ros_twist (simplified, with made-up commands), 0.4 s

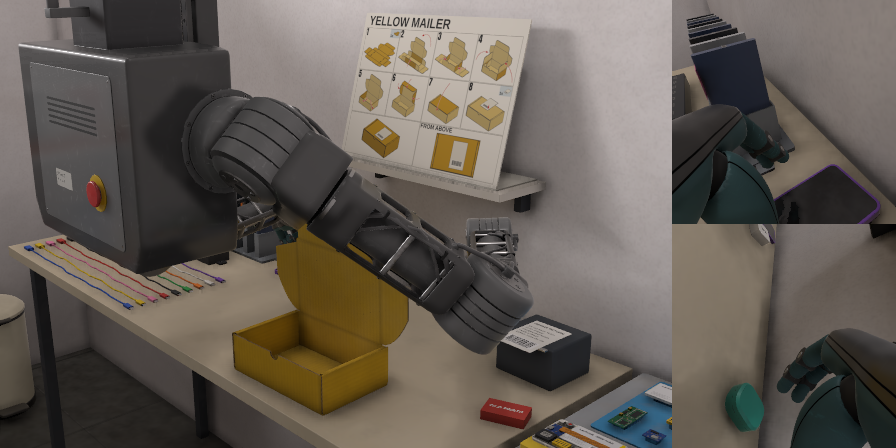R 641 -107 852, 51 -7 -85, 33 94 12, 64, tips 15 9 125, 24 88 126, 6 88 125, -10 40 66. L 633 449 817, 42 2 -91, -12 -99 -8, 91, tips 15 7 124, 23 -97 127, 6 -101 126, -10 -40 66. Base. Camera -525 -1048 1440, 62 73 -29, 76 -65 -1

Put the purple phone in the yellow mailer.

right_twist: {linear: {x: 0.126, y: 0.090, z: -0.067}, angular: {x: -0.02, y: -0.03, z: 0.02}}
right_gripper: {position: 0.066}
right_thumb: {thumb_x: 0.000, thumb_y: -0.014, thumb_z: 0.000}
right_index: {index_x: 0.000, index_y: 0.000, index_z: 0.000}
right_middle: {middle_x: 0.000, middle_y: 0.002, middle_z: 0.000}
right_ring: {ring_x: 0.000, ring_y: -0.001, ring_z: 0.004}
left_twist: {linear: {x: 0.002, y: -0.001, z: -0.001}, angular: {x: 0.00, y: 0.00, z: 0.00}}
left_gripper: {position: 0.091}
left_thumb: {thumb_x: 0.000, thumb_y: 0.000, thumb_z: 0.000}
left_index: {index_x: 0.000, index_y: 0.000, index_z: 0.000}
left_middle: {middle_x: 0.000, middle_y: 0.000, middle_z: 0.000}
left_ring: {ring_x: 0.000, ring_y: 0.000, ring_z: 0.000}
cmd_vel: {linear: {x: 0.000, y: 0.000}, angular: {z: 0.000}}
